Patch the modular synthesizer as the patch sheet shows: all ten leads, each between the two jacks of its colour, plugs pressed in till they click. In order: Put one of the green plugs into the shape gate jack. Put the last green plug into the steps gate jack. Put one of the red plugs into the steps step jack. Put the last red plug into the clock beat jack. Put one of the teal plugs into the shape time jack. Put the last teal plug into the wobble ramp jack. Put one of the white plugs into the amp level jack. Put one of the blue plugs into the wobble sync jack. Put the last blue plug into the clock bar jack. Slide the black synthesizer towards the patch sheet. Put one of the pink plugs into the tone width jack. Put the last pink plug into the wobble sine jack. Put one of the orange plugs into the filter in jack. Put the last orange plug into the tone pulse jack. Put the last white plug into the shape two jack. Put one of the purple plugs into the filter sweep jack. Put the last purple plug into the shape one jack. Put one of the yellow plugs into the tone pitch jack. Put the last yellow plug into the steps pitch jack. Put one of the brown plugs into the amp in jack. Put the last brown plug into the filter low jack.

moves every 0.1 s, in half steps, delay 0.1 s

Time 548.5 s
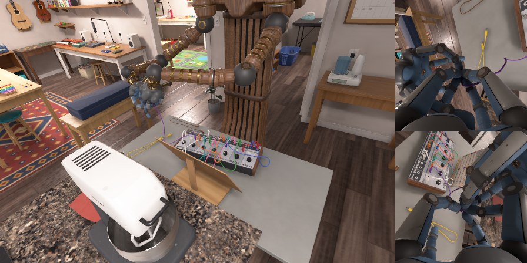C536 R414647520550558435421500439014t500484664i614500678m500517666r388500678e418623662 L417642517465582546591541497005t500512678i511500678m500488678r486500679e546592479

Rm500500501 L503498501
Rt500501501i499500500m500498501
Ri498500500
Rt500500501
Ri498500501m500500501
Ri498500501
Rm500500501 Li472499480m499530478
R500498504t500502497i528500485m500497495r471500485 L505498497
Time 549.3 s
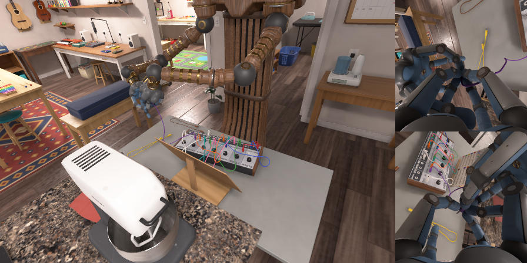C536 R414647520550558435421500439014t500484666i610500679m500517668r390500679e418623662 L416642517465582546591541497005t500512678i511500678m500488678r486500679e546592479

R487494522t500497497i534500480m500502495r465500479 L516498483
R470492544t500491497m500509495 L529498468
R457488562t500485499m500515499e502488530 L539496454e532500479
R454490565t500487500i506500495m500514500r491500492e501484533 L546496448e536498478
R475496544500496504500 L541498457496502500500
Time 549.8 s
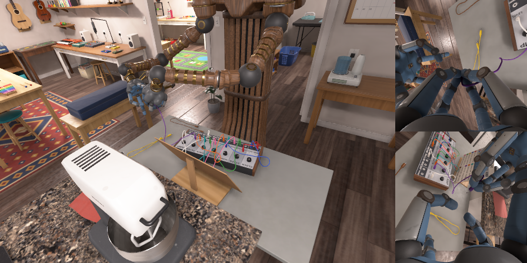C536 R405646532550557435420500439037t500471663i644500659m500528663r360500663e419621669 L424641508465582546591541497005t500512678i511500678m500488678r486500679e553592474

R501508515499492512500t500497500 L535504471494506501500
R518524505500486522500r497500497 L547506463487514502500t499479486i470499478m499533476r534499475
R527536505501480533500 L566506449483520502500t499480487i472499479m498531477r533499476e539492479
R532540506501474538500 L582506439480524501500t499480487e549484473
R533542508502472539500r497500497 L588508434478526500500t499478485i468499476m499534473r536499472e554484473
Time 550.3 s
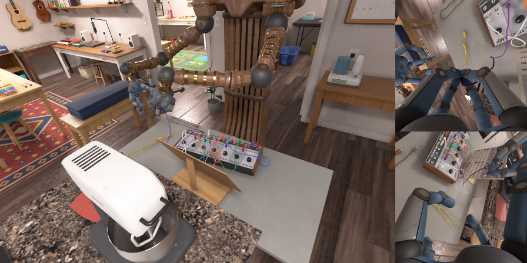C536 R408654535545568442433482428044t500468663i646500658m500532663r356500660e419620671 L439643495469587539589541479005t500512678i510500678m500488678r486500679e565591468

R533544508503470538500 L590510433478528500500t499475482i465499472m499538469r540499468e553486476
R531544509505468538500 L589510436478530500500t499472480i461499468m499541465r543499464e556488479
R531544509507466537500 L594514442479530497500t499472480e560490481
R533546508506464535500 L598518454480528496500t499473480e565492483
R533546508508464534500 L601524474480528496500t500472479i460500466m500541465r542500465e569496486
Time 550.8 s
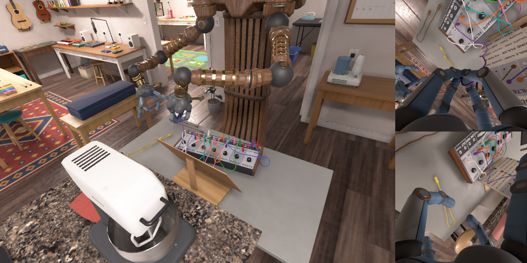C536 R416668538533584457469467411044t500468663i646500658m500532663r356500660e416617670 L464648478478594528578534448004t500512678i510500678m500488678r486500679e585589462

R533546508507464532500 L603532496480530496500e569502490
R531544509509462531500 L599536524482530495500e562504494
R533546508511462530500 L588540548482530495500e550506497
R530546507512462528500 L576542567481530494500e531506500
R530546507514460524500 L567544581483530493500e514506502
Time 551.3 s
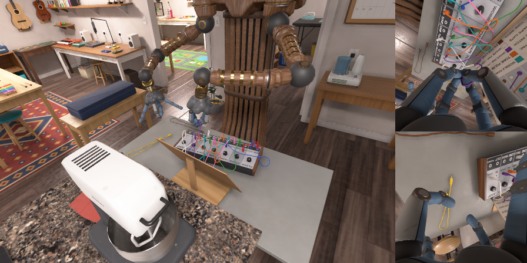C536 R424681541519595475513472405044t500468663i646500658m500532663r356500660e411611663 L490659486487598515561519423004t500512678i510500678m500488678r486500679e602590460

R529548508516460523500 L560548584485530492500e501506502
R528550506516458523500 L556552581487532491500t500474481i463500469m500538468r540500468
R528550506515458521500 L553560574486532489500t500476484i466500474m500535473r536500473
R525550505516460519500 L546572566487530491500t500480487i471500479m500530478r531500478
R520554504514466515500e490490436 L529582544490522494500
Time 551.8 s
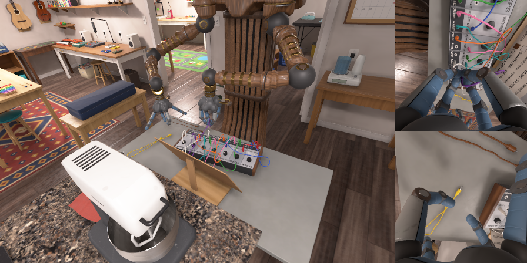C536 R430696543505600494553492416044t500468663i646500658m500532663r356500660e406607648 L505675506497600502536503407005t500512678i510500678m500488678r486500679e601594461

R513554503512474512500 L514584520496512496500
R505544502508486507500 L505564506498506496500
R504530500 L504538503e491512504
R503512501 L503516501
R503502501
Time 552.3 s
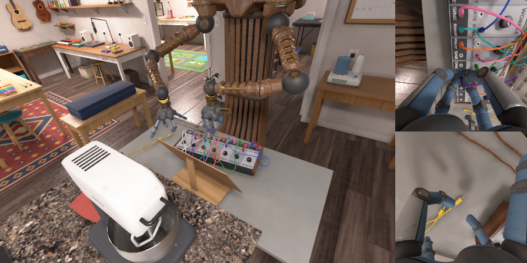C536 R432707543500600501564501423044t500468663i646500658m500532663r356500660e407608640 L506691509500600500530500405005t500512678i510500678m500488678r486500679e598600463

R503498501
hold
hold
L502512499
L503524501
L503524501
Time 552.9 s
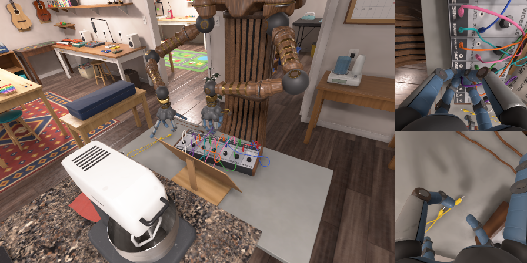C536 R432707543500600500564500423044t500468663i646500658m500532663r356500660e407608641 L506692508500600500530500405005t500512678i510500678m500488678r486500679e598601464

L504520500
L503514501
L501506502
L499504503
L499504503
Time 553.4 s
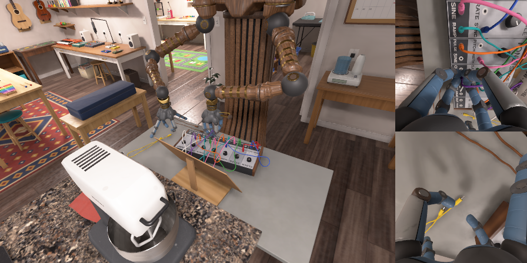C536 R432707543500600500564500423044t500468663i646500658m500532663r356500660e407608641 L506697509500600500530500405005t500512678i510500678m500488678r486500679e598603465

L501504502
L503506501t500476483i467499474m500534474r535500473
L502506499t500474481i463499470m500537470r539500469
L502506499t500471479i460500466m500541466r542500465
hold
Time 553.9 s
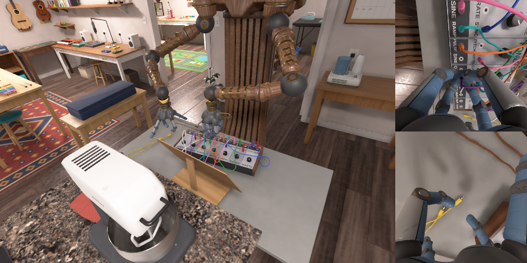C536 R432707544500600500564500423044t500468663i646500658m500532663r356500660e407608641 L506698509500600500530500405004t500512678i510500678m500488678r486500679e598604465

hold
L503510501t500468474i456500459m500545458r547500458
L503514501t500465471i453500454m500549453r550500453
L500514500i452499453m499549452r550500452
L502516499t500465471r551500451
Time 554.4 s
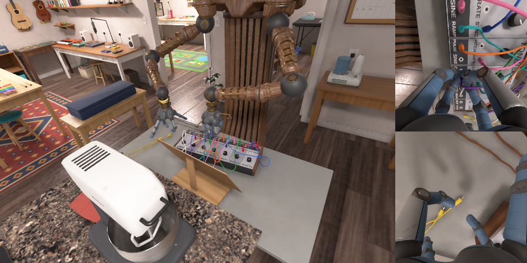C536 R432707544500600500564500423044t500468663i646500658m500532663r356500660e407608641 L506699509500600500530500405004t500511677i510500677m500488678r486500678e598604465

L502520499
L502524499
hold
hold
L500516500
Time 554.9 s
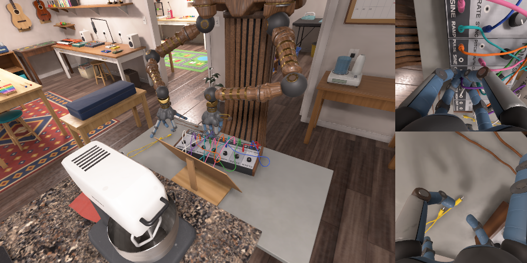C536 R432707544500600500564500423044t500468663i646500658m500532663r356500660e407608640 L507700509500600500530500405004t500511677i510500677m501488678r486500678e598605466

L500506500
hold
L500506500
hold
hold
R501522502500502500500t500506500m500495500r498500498
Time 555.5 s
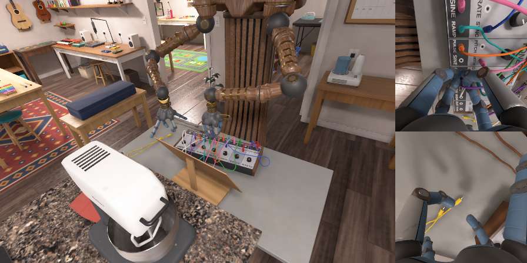C536 R432707544500600500564500423044t500468663i646500658m500532663r356500660e407608640 L507700509500600500530500405004t500511677i510500677m500488678r486500678e598605466

R501546502
R501556502t500506500m500495500
R499552503t500505500m500494500
R501536502498502501500t500505500m500495500
R500516500t500505500m500494500
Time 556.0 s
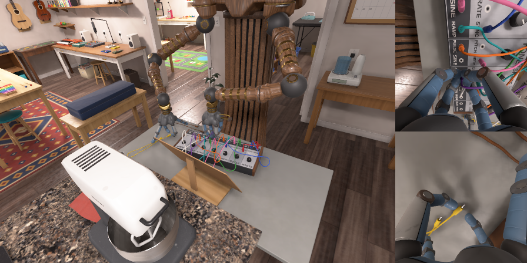C536 R431720544500600500563500422028t500477663i646500658m500525663r357500661e410615640 L507700509500600500530500405004t500511677i510500677m500488678r486500678e598605466

R502504499t500505500m500494500
R503500501500500500500t500505500m500494500
Rt500505500m500494500
Rt500505500m500494499
Rt500505500m500494499
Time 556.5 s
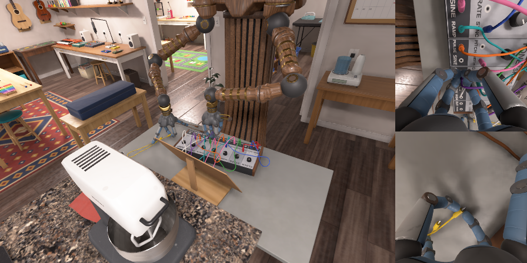C536 R431720544500600500562500422012t500485663i646500658m500516663r357500661e410615640 L507700509500600500530500405004t500511677i510500677m500488678r486500678e598605466

Rt500505500m500494500
Rt500505500m500495500
Rt500502498m500496497
Rt500505497i497500503m500493495r500500499
Rt500505496i494500505r502500502
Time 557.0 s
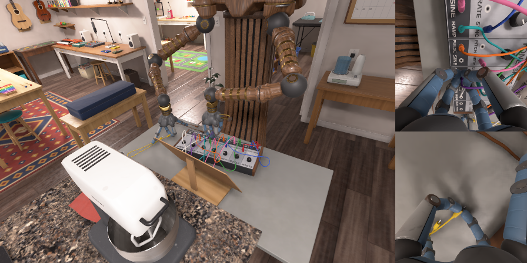C536 R431720544500600500562500422005t500488664i646500658m500513664r358500661e410615640 L507700509500600500530500405004t500511677i510500677m500488678r486500678e598605466

Ri493500506m500493496r503500503
Ri494500505r503500502
Ri494500505r503500502
hold
Ri498500502r506500505
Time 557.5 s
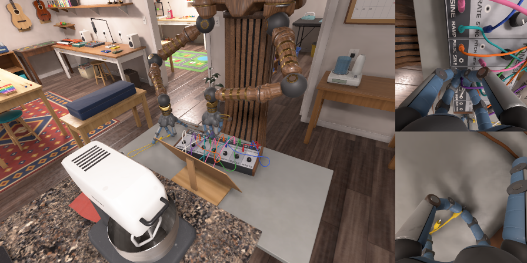C536 R431720544500600500562500422005t500489663i637500666m500513664r361500663e410615640 L507700509500600500530500405004t500511677i510500677m500488678r486500678e598605466

L503500501
hold
Rm500493495r502500501 L500500500
hold
L503498501
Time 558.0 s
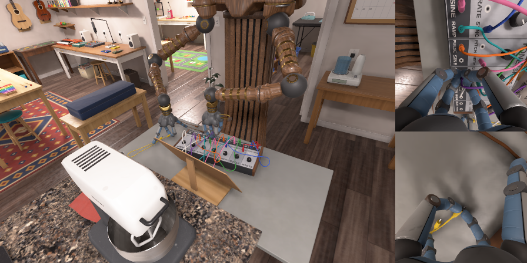C536 R431720544499600499562500422004t500489663i636500666m500513664r363500665e410615640 L507700509500600500530500405004t500511677i510500677m500488678r486500678e598605465

hold
hold
Lt500466471
Lt500467471i453499453
R503498501i502500498r498500498 L500500500t500480486i471499478m499531477r532500477
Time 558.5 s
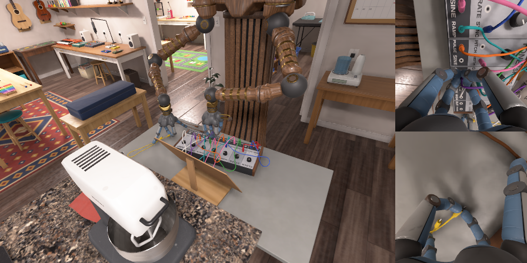C536 R431720544499600499562500422004t500489663i636500666m500513664r364500666e410615640 L507700509500600500530500405004t500511677i510500677m500488678r486500678e598605465

R503490501i504500497r496500497 L500502500t500499499i498499499m499503499r504500499
R503476501501498497500i505500496r495500496 L500504500t500502500i502498500m499498500r499500500
R503458501497496499500i507500495r493500495 Lt500503500i502498500m499498500r499500500
R502448499492490497500 L502502499t500502499i502499499m499498499r498500499
R502452499485480496500i503500497 L500498500t500502499i502500499m500498499r498500499
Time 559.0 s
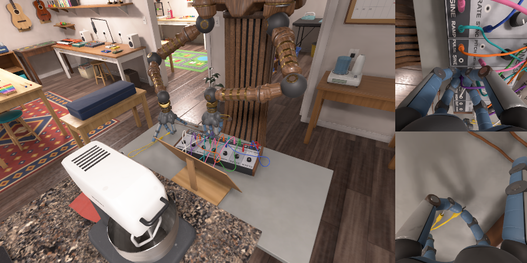C536 R432712543501600497565497424004t500489663i640500663m500513664r361500663e408611643 L506700508500600500530500405011t500515677i514499678m500485679r484500679e598605466

R505458497479474497500i501500499r498500498 L501490502t500508501i510501500m500491500r492500500
R507460496475474499500i499500501 L503482501t500514501i517501500m500485500r487500500
R508460494475474499500 L503462501t500518502i521500501m500482501r483500501
R509462491475472499500r502500501 L503432501i515500501
R509462491474472502500i501500499 L499408498503496501500m500492501r491500501
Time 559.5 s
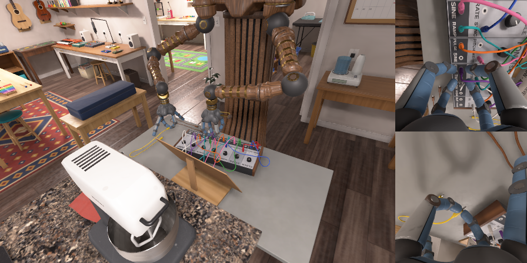C536 R433701541506597475582482446004t500489663i640500663m500513664r359500662e408607657 L506691509500600500530500405045t500533678i533500678m500468679r468500679e599601464

R509464491475474504500 L492396497510488502500t500503500
R511464490475476504500 L478394495519480502500e505468488
R512464488473476504500i499500500 L456400493523476502500t500501500e489474492
R512464488474476506500 L437408489525472501500e471486496
R512464488472476507500 L425418488527472500500e458492501
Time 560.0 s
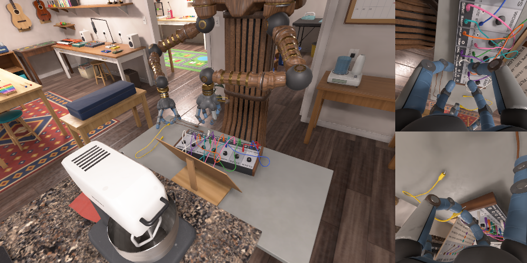C536 R436691537510589455593476473004t500489663i639500663m500513664r361500663e409603668 L497664507496599516548515413052t500536679i536500678m500465679r464500679e597593461

R510464488472476507500 L418426487527472500500e446494504
R512464488473476509500 L411432486527472500500e436492507
R512466488472478512500 L406438486526474498500
R512466488472480512500 L404442487526474498500
R513466489472480512500 L405444489527474496500
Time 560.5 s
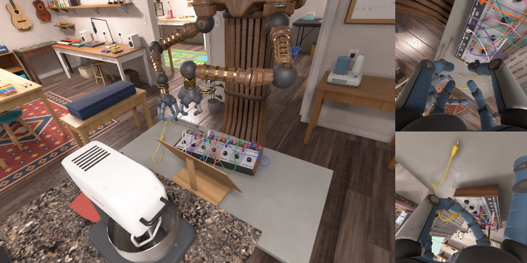C536 R438681532514575436598482500004t500489663i639500662m500513664r361500663e411601677 L471645504492592538568533435052t500536679i536500678m500465679r464500679e580591463

R514466488471480514500 L405448489526474494500e419486520
R513466487473482513500 L409458496524476495500e418486523
R512468488475484512500 L419478507522480496500e427498528
R511474490479488511500 L440500514516484496500
R508482494484492508500 L471516519
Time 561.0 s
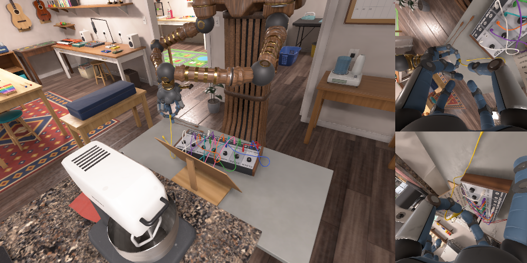C536 R441672529517560422598497519004t500489663i639500662m500513664r361500663e412599682 L447637505489582556582540458052t500536679i536500678m500465679r464500679e560589470

R507488496491496504500 L494530523
R506494499496498502500 L498544532
L496556542e492532515
L493568553e489536519
L491572554e487538522
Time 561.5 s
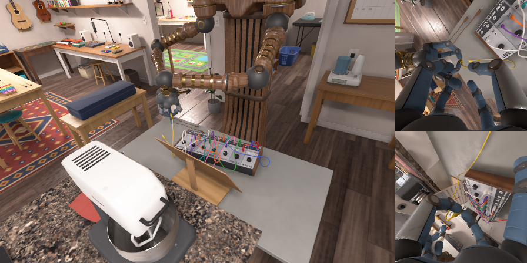C536 R442671528518557420598500521004t500489663i639500662m500513664r361500663e412599683 L444650515488582556582540459052t500536679i536500678m500465679r464500679e558597473

L492568551e486540525
L495556540e487530520
L498540528e490522516
L499522516e492512511
L503510510
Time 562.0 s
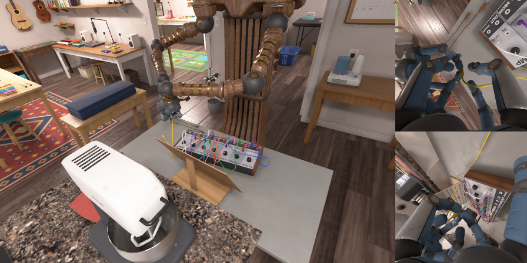C536 R441671528518557420598500521004t500489663i639500662m500513664r366500666e412599683 L442664524487582556582541459052t500536679i536500678m500465679r464500679e556604478

L504504507
hold
hold
L503504510t500496501i496500501m500505500r506500500
L503508514
Lt500495500i496500500m500506500r506500500
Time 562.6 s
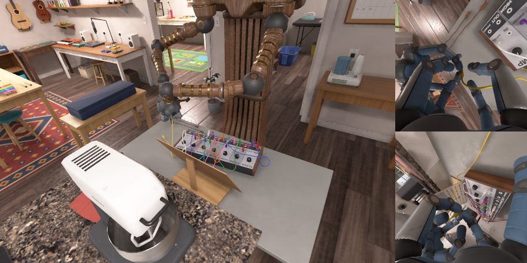C536 R441671529518557420598500521004t500489663i639500662m500513664r369500669e413599683 L442665525487582556582541459046t500533679i534500679m500467679r468500679e556605478

R504494496 L504504512t500494500i494500500m500506500r506500500
Lt500494500i494500500m500506500r506500500
Lt500494500m500506500r506500500
Lt500494499i494500499m500506499r507500499
Lt500494499i494500499m500506499r507500499
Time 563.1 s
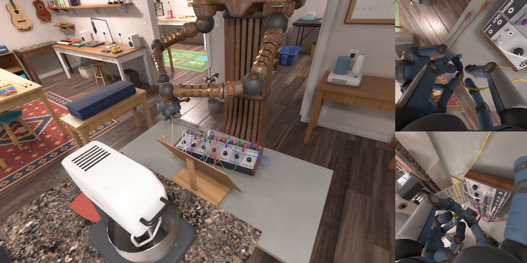C536 R441671529518556419598500521004t500489663i639500662m500513664r371500670e413599683 L442665525487581557582541460029t500525679i527500679m500476679r476500679e556605478

Lt500494500i494500500m500506500r506500500
Li495500500r505500500
Lt500495500i495500500m500505500r505500500
Lt500495500i495500500m500506500r506500500
Lt500495500i495500500m500506500r506500500
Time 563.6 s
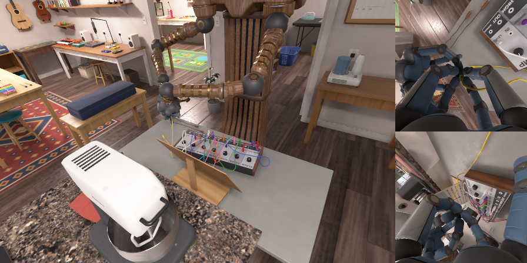C536 R441671529518556419598500521004t500489663i639500662m500513664r371500670e413599683 L442665525487581557582541460014t500517679i519500679m500483679r484500679e556605478

Lt500495500i495500500m500506500r506500500
Lt500499500i494500500m500506500r501500499
Lt500500499i494500500m500501499
Lt500498499i499500499m500503498r503500498
Lt500485492i484500489m500519488r521499488
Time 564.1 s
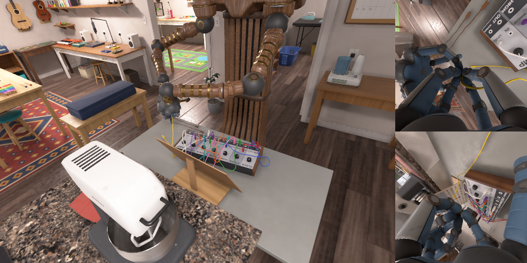C536 R441671529518556419598500521004t500489663i639500662m500513664r371500670e413599683 L442665525487581557582541460009t500515680i514500680m500486680r485500680e556605478

Rt500505496i499500502m499492494r491500494 Lt500474484i469500476m500535475r537499475
Lt500468477i458501465m500545463r546500463
Rt500497500i502500497m500512503r508500504 Li459501466
Rt500494500i497500502m500510499r519500509 Lr544500464
Rt500490504i488500509m500510499
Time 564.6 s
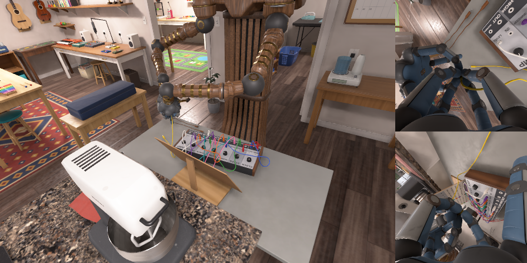C536 R441671528518556419598500521012t500487662i638500665m500519664r378501673e413599683 L442666526487581557582541459004t500512679i512499678m500488679r488500679e556605478

Rt500493507i491500506m500517509
Rt500497506i495500503m500502505
Rt500501504i499500500m500494503 Lt500472480i462501470m499541467r541500467
Rt500501502i504500498m500491501 Lt500477484i469501477m499534475r534500475
Rt500500502m500494502 Lt500478486i470501479m499533477r533500477
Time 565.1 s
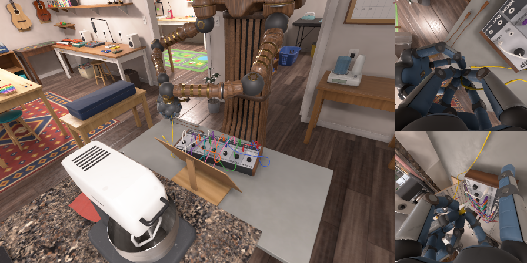C536 R441671528518557420598500521022t500481670i623500675m500523669r390501679e412599683 L442666526487582556582540459005t500512679i512499678m500488679r488500679e555605478

Rm500498503
Rt500500501i503500498m500500504 Lm499533476
Rm500501504 Lt500475483i466501475m499537472r537500472
Rt500499501m500503504 Lt500472480i463501471m499540468r541500468
Rt500497503i503500498m500504504 Li464501472r540500469
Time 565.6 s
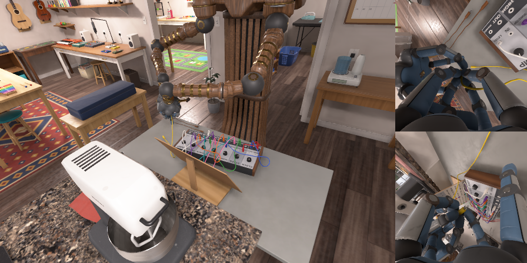C536 R441671528518557420598500521024t500481671i624500674m500524676r390501679e412599683 L442666526487582556582540459005t500513679i512500678m500488679r488500679e555605478

Rt500495505 Lt500477485i470501479m499533476r533500476
Rt500494506
R501496515t500495495i522500483m500504485r471499484 L505498488
R494494541t500492487m500504484 L511498468
R487490564i519500485m500505487r475500486 L515498450
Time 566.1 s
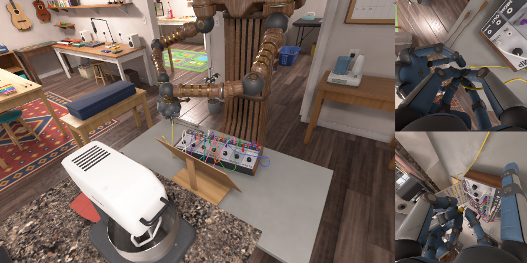C536 R440670532518557420598500521034t500473670i636500666m500527667r370500669e412596686 L443666523487582556582540459005t500513679i513500678m500488679r488500679e556605478

R485488581r487500491 L518498437
R487490569t500499497i505500496r491500493 L516490447e509488491
R496496533t500499499i505500496 L510480475e501482493
R503498505r496500496 L504460494e496478493
Ri502500498r498500498 L503436501e495470489
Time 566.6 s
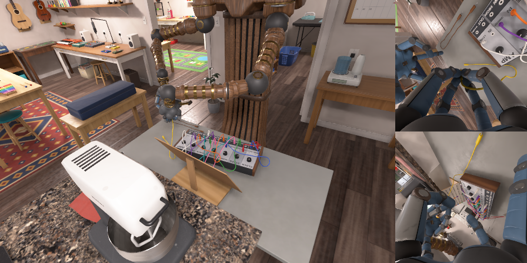C536 R438669545517557420598500521044t500468663i645500659m500532663r355500658e413583695 L445661513487582556582541459005t500513679i513500678m500488679r488500679e559601475

R499502498503498501500 L509416496e499462485
R496508497509498504500i502500498 L519406488e506458481
R488518495520498508500 L530412479t500476484i468501477m499535474r535500474e516462479
R477530489533496513500 L539426471t500473481i465501472m499539469r539500470e525470479
R468540485542492517500 L537444471t500470478i461501468m499542465r542500465e523478484
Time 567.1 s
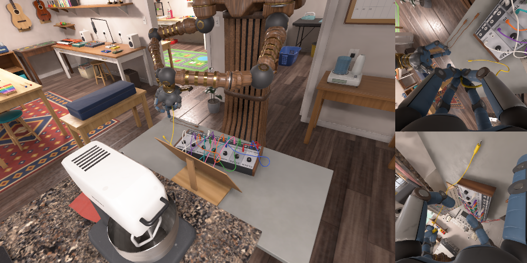C536 R434674544516569430597502524044t500468663i644500660m500532663r354500657e407577685 L451638508487582555582540459005t500513679i512500678m500488679r488500679e564591468

R464548482547490519500 L527464478t500469477i460501466m499544463r544500463e513486491
R462550481549492518500e454444349 L514480488e503492496
R462552483551492517500e470472354 L508492498t500474482i466501474m498538471r538500471e496496500
R466552486553490516500e480478343 Lt500478485i471501479m498533476r533500476
R471554486553488516500
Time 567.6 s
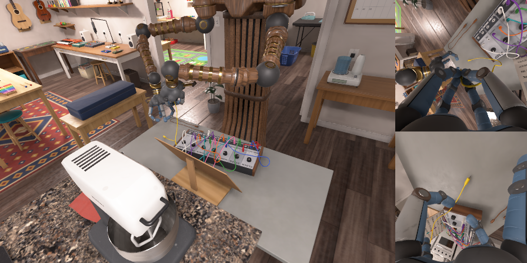C536 R423690541508595470594503534044t500468663i644500660m500532663r354500657e396564646 L454633505487582556582540459005t500513679i512500678m500488679r488500679e567589467

R478558487547488514500
R488562490539492512500
R496556497527494509500
R499542503
R502526504
